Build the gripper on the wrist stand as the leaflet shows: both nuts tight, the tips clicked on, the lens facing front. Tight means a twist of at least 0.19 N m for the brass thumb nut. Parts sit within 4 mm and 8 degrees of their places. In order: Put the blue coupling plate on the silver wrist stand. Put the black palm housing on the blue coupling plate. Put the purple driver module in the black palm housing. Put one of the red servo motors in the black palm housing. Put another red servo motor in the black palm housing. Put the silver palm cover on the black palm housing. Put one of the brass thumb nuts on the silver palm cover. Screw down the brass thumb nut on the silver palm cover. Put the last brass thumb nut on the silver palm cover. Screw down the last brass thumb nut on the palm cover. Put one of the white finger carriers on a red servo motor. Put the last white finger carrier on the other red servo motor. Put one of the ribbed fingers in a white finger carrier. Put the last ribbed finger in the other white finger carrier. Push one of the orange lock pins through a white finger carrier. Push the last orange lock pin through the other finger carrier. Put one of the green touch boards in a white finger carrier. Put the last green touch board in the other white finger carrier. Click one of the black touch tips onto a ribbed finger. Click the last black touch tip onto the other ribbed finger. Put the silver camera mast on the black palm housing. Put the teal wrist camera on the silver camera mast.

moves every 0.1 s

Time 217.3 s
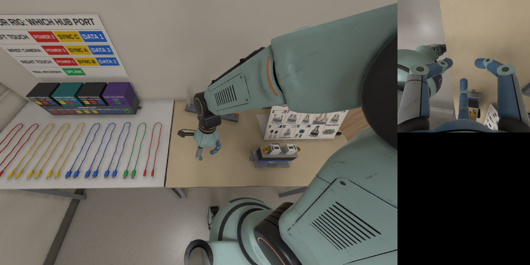C558 R505628308497599486549513586048t500467646i528516646m473516647e542505265 E500558

B497532500
B497531500
B497529500
B497527500
B497524500
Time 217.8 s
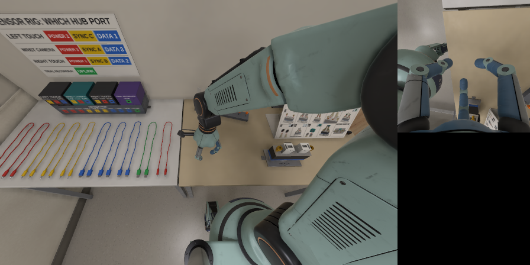C558 R505628308497599486549513586048t500467646i528516646m473516647e542505265 E500558

B498521500
B498518500
B499516500
B499513500
B499510500
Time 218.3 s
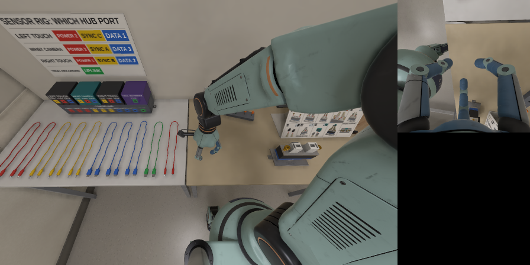C558 R505628308497599486549513586048t500467646i528516646m473516647e541505265 E500558

B499507500
B499504500
hold
hold
hold
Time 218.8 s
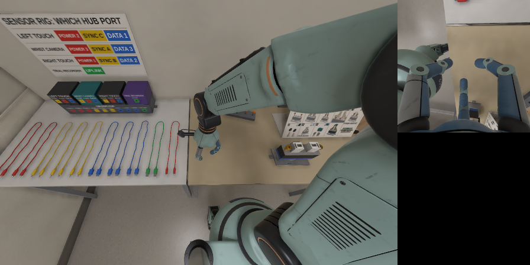C558 R505628308497599486549514586048t500467646i528516646m473516647e540505265 E500558

R504500512501494501500
R508500525501488501500m501500500
R512500536502482502500t500501500i500499500m500500499
R515500544502478502500m501499500
R517500550503475502500t500504499i496497499m505497498
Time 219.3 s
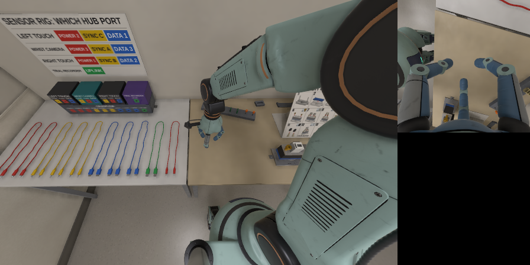C558 R510628326497599488521512597047t500468646i528516646m473515646e539508272 E500558

R518501553503474503500t500500501i500501500m499500500
R518500554503473502500t500503499i496498499m504498499
R518500554504473502500t500499500i501501501m499501501
R518500555504472502500t500501500i500500501m499501501
R518500554503472501500t500499501m499501501
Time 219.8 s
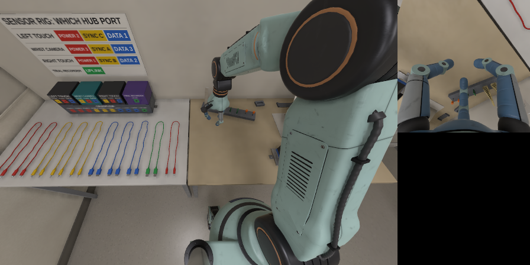C558 R520628355498600492470507595044t500470646i526515647m475515646e540516289 E500558

R519501555503472501500t500503500i496497499m504497499
R518501554503473501500t500501500i499500500m500499500
R518500554504473501500i499500500
R518500553504473501500m499501500
R518500554503473501500
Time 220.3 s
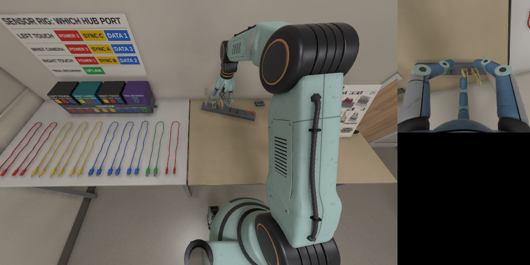C558 R530628385499600496427502568041t500471646i525515646m475514646e542530306 E500558

R517502553503473501500t500501500i499499500m501500500
R515507546503474500500i500499500
R512513537503475500500
R507518523503480500500
R503520511503485500500
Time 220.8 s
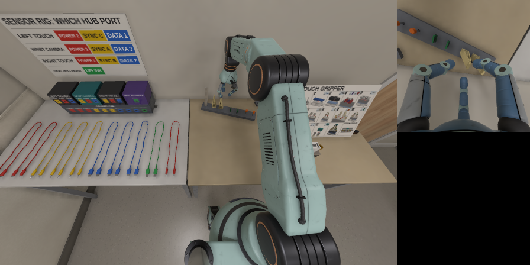C558 R537634404500600499405500531040t500472646i525514646m476514646e544549320 E500558

R500512503502492500500
hold
hold
R500501500
R499502500
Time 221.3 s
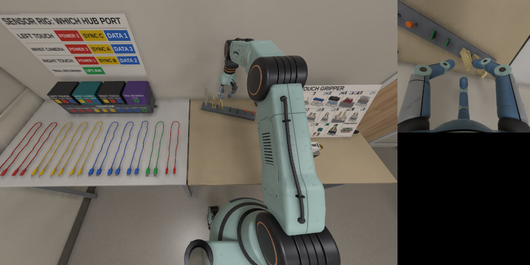C558 R537636405500600500404500527040t500472646i525514646m476514646e544550321 E500558

R497509502
R495517504
R496521503
R498521501
R500520500
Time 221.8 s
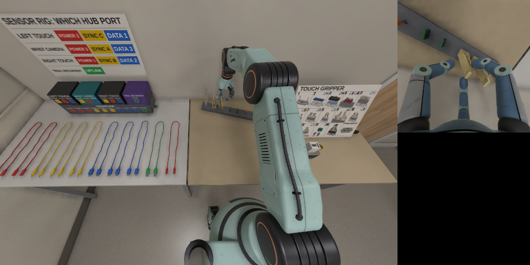C558 R535645406500600500404500527040t500472646i525514646m476514646e544555323 E500558

R500521500
R500521500
R500520500
R500520500
R500518500
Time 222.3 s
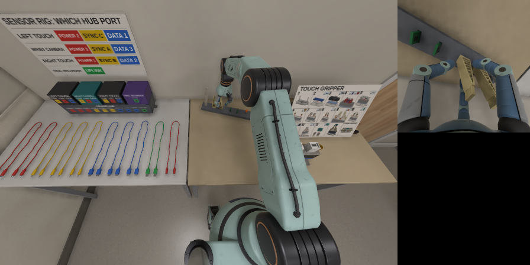C558 R535657406500600500404500527040t500472646i525514646m476514646e543560326 E500558

R500511500
R500504500
hold
Rt500505500i496498500m504498500
hold
Rt500505500i496498500m504498500
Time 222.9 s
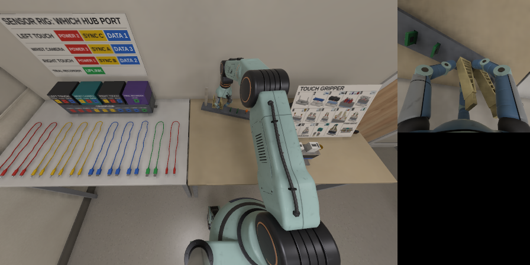C558 R535659406500600500404500527034t500476646i522513646m478513646e543561326 E500558

Rt500505500i496498500m504498500
Rt500505500i496498500m504498500
Rt500505500i496498500m504498500
Rt500505500i496498500m504498500
Rt500505500i500501500m499500500
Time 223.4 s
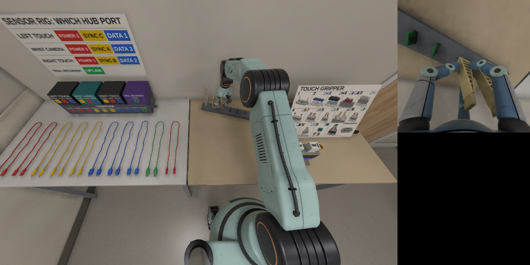C558 R535659406500600500404500527023t500483646i518510647m483510647e543561326 E500558

Rt500505500i500501500m499500500
Rt500502499i495497498m505497498
Rt500505497i487492494m512493495
Rt500508495i483489491m516491492
Ri484492492m514494493
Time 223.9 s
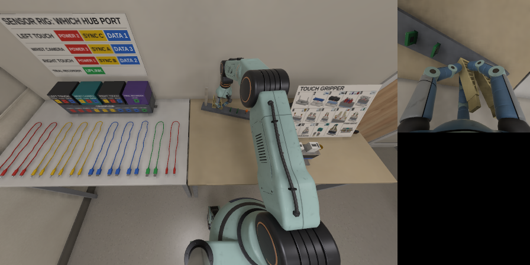C558 R535659406500600500404500527015t500488645i515507646m485507646e543561326 E500558

Rt500508496m514495493
Ri485495493
Rm515495493
hold
R500499500t500508496i484495492m516495492
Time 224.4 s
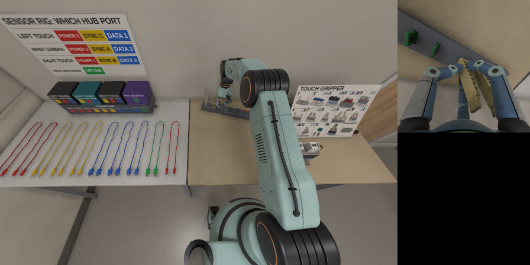C558 R535659406500600500404500527014t500488645i515507646m485507646e543561326 E500558

R500497500
R500495500i483494492
R500492500m517495492
R500490500
R500486500
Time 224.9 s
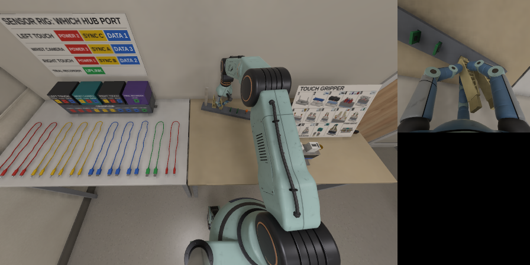C558 R535655406500600500404500527013t500489644i515507646m485507646e543560326 E500558

R500484500i483495492
R500490500
hold
hold
R500500500
R501499498500499500500
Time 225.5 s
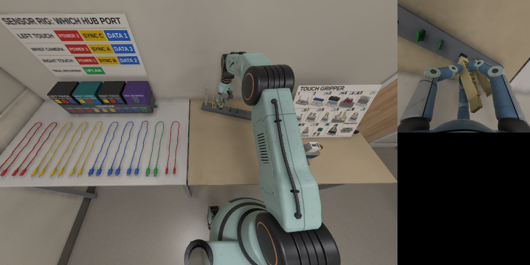C558 R535651406500600500404500527013t500489644i515507646m485507646e543557325 E500558

R508496491499499500500
R517493482498499501500
R526490472498498502500
R533488464497497503500i483495491m518495491
R537486459496497503500t500506497
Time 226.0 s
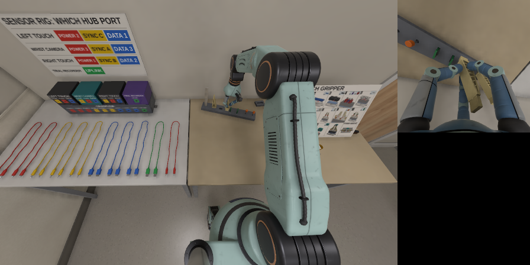C558 R546647394497600497403498524013t500489644i515507646m485507646e550545318 E500558

R537485458496497503500
R538485458496497503500
R539485458496497503500
R539485458496497503500i482496491
R541485458496497503500
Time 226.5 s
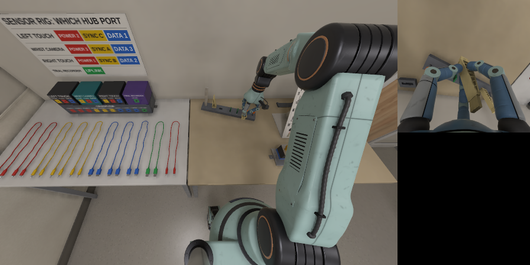C558 R567639371492599491402494519013t500489644i515507646m485508646e561529305 E500558

R542485461496497503500
R544485463496497503500
R545485465496497503500
R547485467496497503500
R548485469496497503500
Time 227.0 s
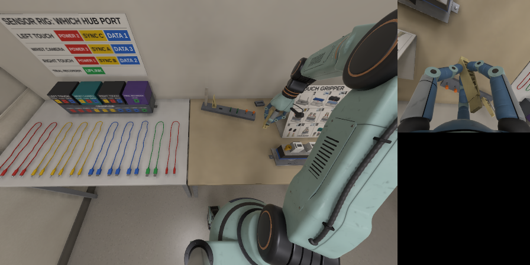C558 R590631351486598485402488514013t500489644i515507646m485508646e571521294 E500558

R550485470496497503500t501505498
R551486470496496503500t501505498
R551486471496496503500t501505498
R550486472497497503500
R548486473497497503500t501505497
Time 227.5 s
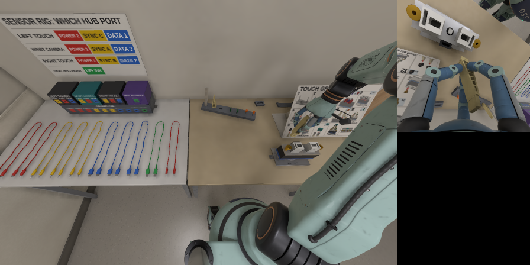C558 R618623335481596478402483509013t500489645i515507646m485508646e583521288 E500558

R544487475497497502500t501505497
R538491479497498502500i482496491m519495490
R527500485t501504498
R516508491498499501500t501504498
R507508496499499500500t501504498
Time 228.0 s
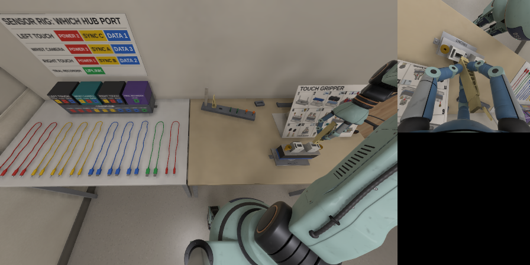C558 R635621325478594474402479506013t500489645i515507646m485508646e592524286 E500558

Rt501504498
Rt501504498
Rt501504498
Rt501504498
R500501500500499498500t501504498m519496490
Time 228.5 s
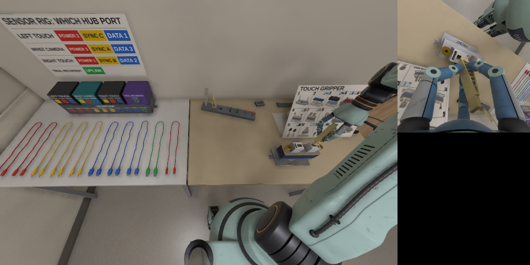C558 R635622325479594474402480506013t500489645i515507646m485508646e593525286 E500558

R500503500501497497500t501504498
R500504500t501504498i481497491
R500505501t501504498
R500505500t501503498
R500504500t501503499
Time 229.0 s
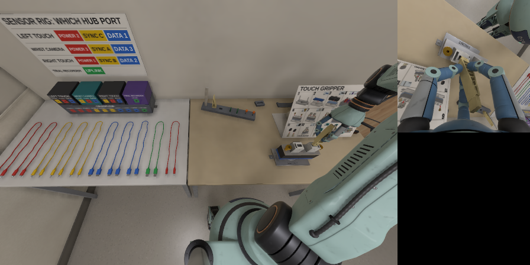C558 R635624325482595474402482503013t500489644i515508646m485508646e592524287 E500558

R501503500t501503499
R501502501t501503499
R502501502t501503498
R503500502t501503498
R502500501502500498500t501503498
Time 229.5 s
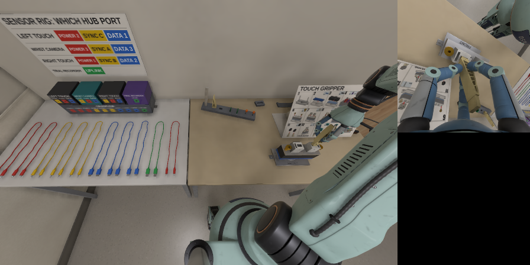C558 R636625325482595474402482503013t500489645i515507646m485508646e593525287 E500558

R500500499505500497500t501503499
R498499496508500496500t501503499m520496490
R497499494510500494500t501503499
R496500494510500494500t501503499
R496500494510500494500t501503499
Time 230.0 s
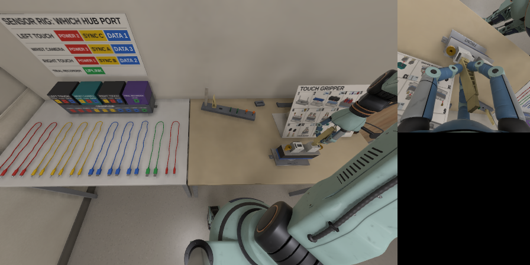C558 R636625324490599488401490501013t500489645i515507646m486508646e588518281 E500558

R496501494510500494500t501503499
R496501494509500495500t501503499
R497502495505500497500t501503499
R498502498t501502499
R499502500t501502499
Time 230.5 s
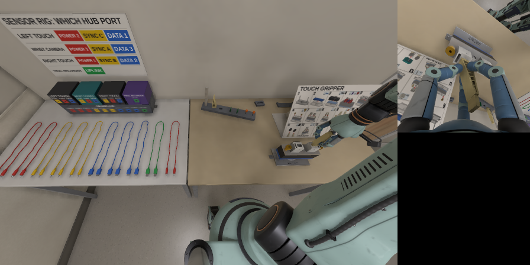C558 R634626321497600500400497500013t500489645i515507646m486508646e583513275 E500558

Rt501502499i481497491
Rt501503499
Rt501502499
R500501500t501502499
R500505500t501502499
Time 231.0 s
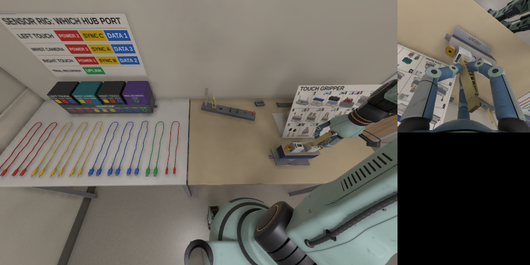C558 R634626321497600500400497500013t500489645i515508646m486508646e583513275 E500558

R500509500t501502499
R500510500t501502499
R500508500t501502499i480498491
Rt501502499
Rt501502499
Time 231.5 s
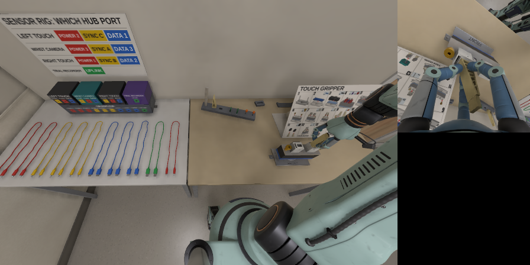C558 R634630322497600500400497500013t500489645i515508646m485508646e584514276 E500558

Rt501502499
Rt501502499
R500503500t501501499i485498493m514495493
Rt500501500i495499498m505499498
Rt500499500i501501500m499501500
Rt500497500i502502500m498502500
Rt500494500i504503500m496503500
Rt500487501i507505500m493505500
Ri507505501m492505501
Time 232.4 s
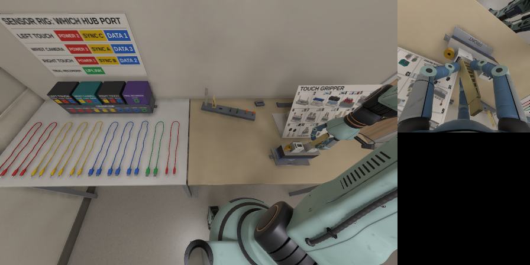C558 R634631321497600500400497500029t500480645i521512646m479512646e584515276 E500558

Ri503502501m497502501
Rt500498501i500500501m500500501
Rm502499500
Rt500500501
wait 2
R500486500
R500473500
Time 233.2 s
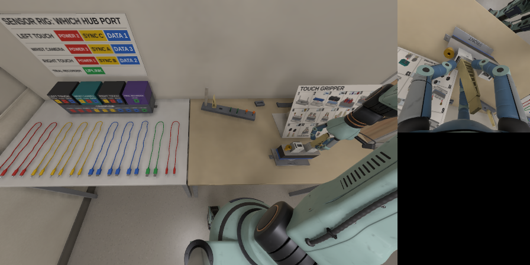C558 R634628321497600500400497500034t500475647i522513647m478512647e583514275 E500558

R500465500
R498464501
R488471507500501500500
R476480514t500499500
R463494522501502501500
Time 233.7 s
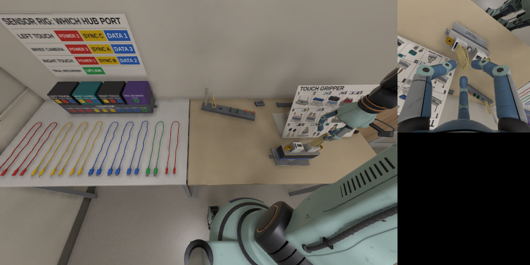C558 R629612324498600500400498501034t500475647i522513647m478512647e575509270 E500558

R454506528501503501500
R449511530501503501500
R449511531501503501500m499501500
R448511531501504501500
R448512531501504501500
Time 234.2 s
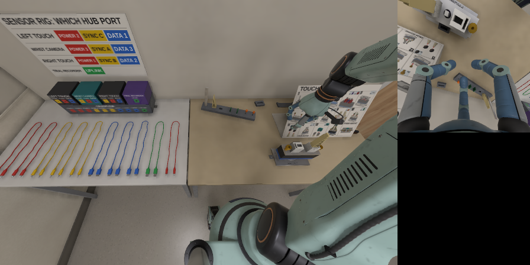C558 R602617340497600502400497507035t500474647i522513647m478513647e567509275 E500558

R448512531502503501500
R449512532502503501500t500499500i501501500
R451511533502503501500
R451512536501503501500
R454512538501503501500
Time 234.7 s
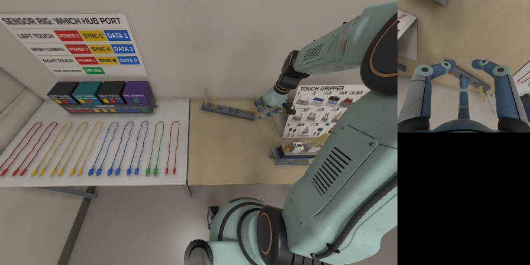C558 R574623358497600504401496513037t500474647i523513647m477513647e560513285 E500558

R456512540502503501500m499500500
R457511543502503501500
R458511544502503501500
R459512544502503501500
R459513545502503501500t500499500i501500500
